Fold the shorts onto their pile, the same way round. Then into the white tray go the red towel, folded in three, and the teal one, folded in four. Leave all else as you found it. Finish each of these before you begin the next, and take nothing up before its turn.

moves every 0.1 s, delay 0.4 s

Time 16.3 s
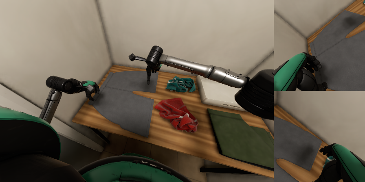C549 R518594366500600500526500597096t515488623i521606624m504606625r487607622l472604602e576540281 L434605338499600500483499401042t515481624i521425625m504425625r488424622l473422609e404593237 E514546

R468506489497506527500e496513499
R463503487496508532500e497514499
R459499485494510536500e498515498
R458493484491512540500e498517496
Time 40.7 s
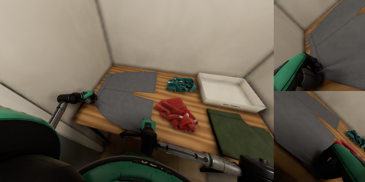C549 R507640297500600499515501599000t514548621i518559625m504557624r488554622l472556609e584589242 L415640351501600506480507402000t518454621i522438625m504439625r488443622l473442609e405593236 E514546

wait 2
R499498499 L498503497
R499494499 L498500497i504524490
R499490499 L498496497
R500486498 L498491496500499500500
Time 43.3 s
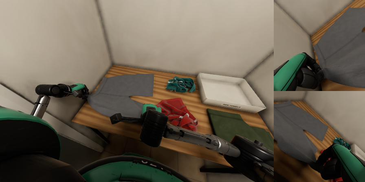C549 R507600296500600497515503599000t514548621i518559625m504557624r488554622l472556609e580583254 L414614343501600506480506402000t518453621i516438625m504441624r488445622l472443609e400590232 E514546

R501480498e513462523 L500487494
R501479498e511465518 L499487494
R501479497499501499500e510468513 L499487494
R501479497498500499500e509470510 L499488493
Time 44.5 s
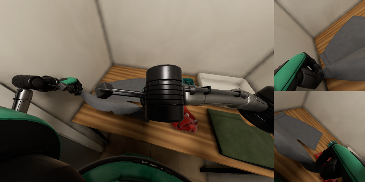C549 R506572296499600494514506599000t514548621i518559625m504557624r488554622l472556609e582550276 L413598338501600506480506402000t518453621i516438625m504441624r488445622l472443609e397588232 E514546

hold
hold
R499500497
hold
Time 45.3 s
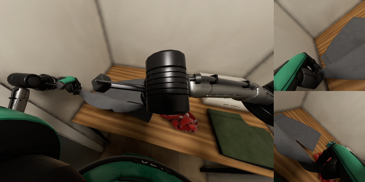C549 R506569296499600493515507599000t514548621i518559625m504557624r488554622l472556609e582544277 L413596337501600506480506402000t518453621i516438625m504441624r488445622l472443609e397587232 E514546

R499500497
hold
hold
hold
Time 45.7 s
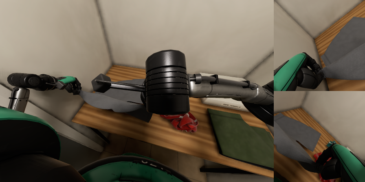C549 R506569296499600493515507599000t514548621i518559625m504557624r488554622l472556609e582544277 L413596337501600506480506402000t518453621i516438625m504441624r488445622l472443609e397587232 E514546

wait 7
R500498497499500500500e510496496 L500500497
R500495497e510491496 L501499497
R499490498e510488497 L502499496
R499487498499500501500e509486497 L502498496501500499500
R499485498498500500500e511483497 L503498495
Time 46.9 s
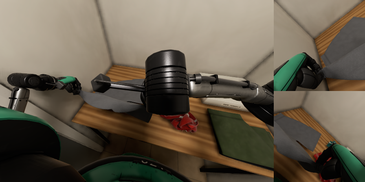C549 R506568296499600493515507599000t514548621i518559625m504557624r488554622l472556609e582544277 L413596337501600506480506402000t518453621i516438625m504441624r488445622l472443609e397587232 E514546

R499483498498500500500e509478497 L504497495
R500482498498500500500e512476495 L503497495
R500483498498500501500e511479494 L503498495
R500481499498500501500e510478493 L503496495501500499500
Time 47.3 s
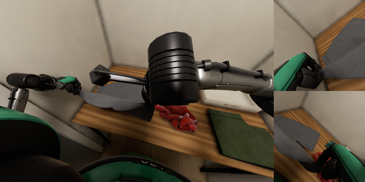C549 R507564296499600492515508599000t514548621i518559625m504557624r488554622l472556609e583539277 L414595336501600506480506402000t518453621i516438625m504441624r488445622l472443609e397588232 E514546

R500483498497500500500e510479493 L504498494
R500483498r500499500e509482493 L503497495
R500486498499500500500e508489494 L502498496
R499489498499500501500e508492494 L502499496
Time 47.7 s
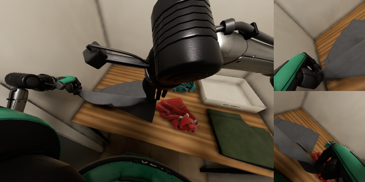C549 R507557296498599489515511598000t514548621i518559625m504557624r488554622l472556609e585528277 L415594335501600506480506402000t518453621i516438625m504441624r488445622l472443609e398588231 E514546

R499493498e507496496 L501500497
Re506500496
hold
R499500497
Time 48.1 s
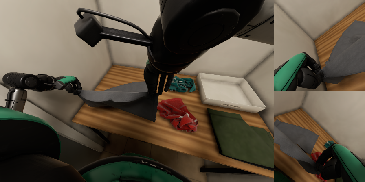C549 R508550296498599487515513598000t514548621i518559625m504557624r488553622l472556609e586518275 L417592334502600507481507402000t518453621i516438625m504441624r488445622l472443609e398588231 E514546

L500500498
hold
hold
hold
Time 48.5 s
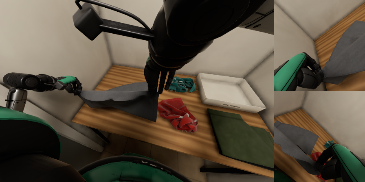C549 R508549296498599486515514598000t514548621i518559625m504557624r488553622l472556609e587515274 L417592334502600507481507402000t518453621i516438625m504441624r488445622l472443609e398588231 E514546

hold
hold
hold
hold
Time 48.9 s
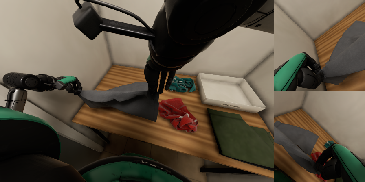C549 R508549296498599486515514598000t514548621i518559625m504557624r488553622l472556609e587515274 L417592334502600507481507402000t518453621i516438625m504441624r488445622l472443609e398588231 E514546

hold
hold
hold
hold
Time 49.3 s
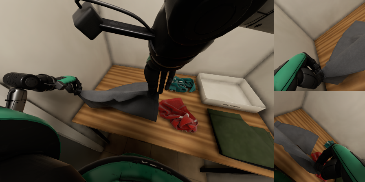C549 R508549296498599486515514598000t514548620i518559625m504557624r488553622l472556609e587515274 L417592334502600507481507402000t518453621i516438625m504441624r488445622l472443609e398588230 E514546

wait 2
R500502500e507502496 L500502497501500500500
R501505503e510500494 L501503497
R503507506501499500500e511501493 L502505496500499500500
R504510508e512506494 L502506496
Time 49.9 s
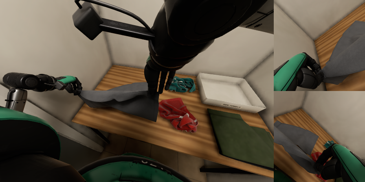C549 R508549296498599486515514598000t514548621i518559625m504557624r488553622l472556609e587515274 L417592334502600507481507402000t518453621i516438625m504441624r488445622l472443609e398588230 E514546

R505513510501498500500 L502507496500499499500
R506514512 L503508496501498499500
R505515513502499500500 L503509495501498500500
R505515514502499500500 L502508496
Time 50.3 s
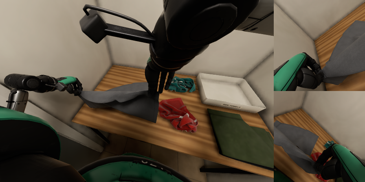C549 R509551298498599486514514598000t514548621i518559625m504557624r488553622l472556609e589514273 L418593333501600507481507402000t518453621i516438625m504441624r488445622l472443609e399588230 E514546

R505515514502498500500 L502508496500499500500
R505515514 L502509497500498500500
R505514514502499500500 L502508497
R504514514502499500500 L502508497500498500500
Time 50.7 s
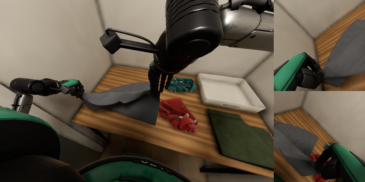C549 R511557304499599488512512598000t514548621i518559625m504557624r488553622l472556609e592517271 L419597333501600508484508402000t518453621i516438625m504441624r488445622l472443609e400589227 E514546

R504514514502499500500i502477491 L502508497
R504515514501499500500 L501508497500499499500
R504514514501499500500l500499500 L500508497500499499500
R504514515502499500500t507529482i504477490m501491496 L500508498
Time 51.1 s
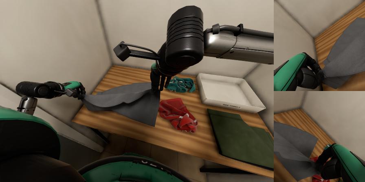C549 R514563311499599490510510599000t514548621i518559625m504557624r488553622l472556609e594522270 L420600332501600508486508401000t518453621i516438625m504441624r488445622l472443609e402589225 E514546

R503514515502499500500 L500508498500499500500
R503514515 L500508499500498500500
R503514515501499500500t507530482 L500508500
R502513515502499500500 L500508500
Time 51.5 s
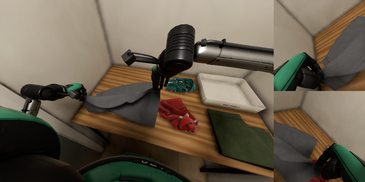C549 R516569318500600491508509599000t513547621i516559625m504556624r488553622l472556609e596525270 L420603332501600507488507401000t518453621i516438625m504441624r488445622l472443609e403590223 E514546

R502514515502499500500 L501507501500499499500
R502514515 L501507502
R503514516501499500500 L500507503500499500500
R503513516501499500500 L500508503500499500500
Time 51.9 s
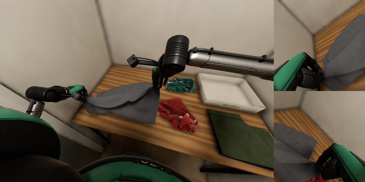C549 R518575326500600493507507600000t514547621i517559625m504556624r488553622l472555609e596529270 L421606332500600507490507401000t518453621i516438625m504441624r488445622l472443609e403590223 E514546

R502513515502499500500 L501507504500499500500
R501513515 L501507504500499500500
R501514516 L501507505500499500500
R501513517501499500500 L501507506500499500500
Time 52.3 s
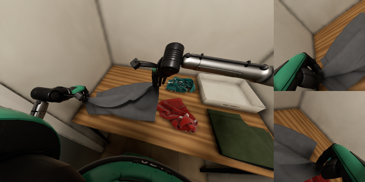C549 R519581334500600495506505600000t514547621i517559625m504557624r488553622l472555609e595532270 L421609334500600507491507401000t518453621i516438625m504441624r488445622l472443609e404590224 E514546

R501513516 L500507506
R501513516502500500500 L501507506500499499500
R500513516 L501507507
R501513516501499500500 L501507508499499500500
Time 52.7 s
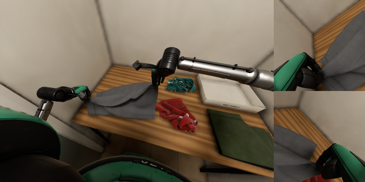C549 R520587341500600496505504600000t514547621i517559625m504557624r488553622l472555609e593535272 L422611336500600506492506400000t518453621i516438625m504441624r488445622l472443609e404591226 E514546

R500513517 L501506509499499500500
R500513517 L501506508
R500511515502500500500 L501506507500499500500
R500509512e485506508 L500505506
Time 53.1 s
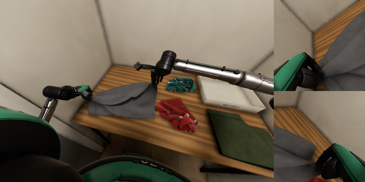C549 R521592349500600498504502600000t514547621i517559625m504557624r488553622l472555609e590538273 L422614340500600506494506400000t518453621i516438625m504441624r488445622l472443609e404592229 E514546

R499507508e487503507 L500504505
R499505505 L500503503
hold
hold
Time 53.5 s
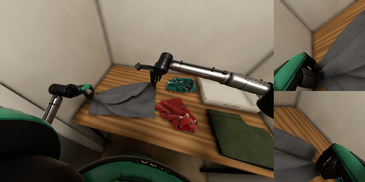C549 R521598357501600499503501600000t514547621i517559625m504557624r488553622l472555609e587541275 L423617344500600504495504400000t518453621i516438625m504441624r488445622l472443609e404593234 E514546

hold
R500500498
hold
hold
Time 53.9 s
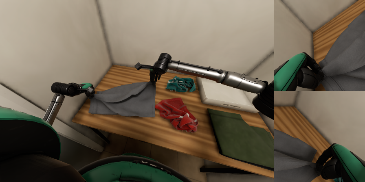C549 R521599361501600499503501600000t514547621i517559625m505557624r488553622l472555609e585540276 L423617346500600504495504400000t518453621i516438625m504441624r488445622l472443609e404593236 E514546

hold
R500501497 L500501498
R501501497 L501501499500500499500 B500500501
R503500497 L502501500 B500500503
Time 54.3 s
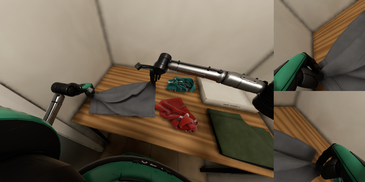C549 R521599361500600499503501600000t514547621i517559625m505557624r488553622l472555609e585540276 L423617346500600504495504400000t518453621i516438625m504441624r488445622l472443609e404593236 E514546

R504500497500501500500 L503501500500501500500 B500500504
R505500497 L505501500 B500500506
R507501496500501500500 L506501501500501500500 B500500507
R508500495500502500500 L507501502500502499500 B500500508
R509500495500502500500 L508501503500502499500 B500500509
R510500495500502500500 L510501504500502500500 B500500511
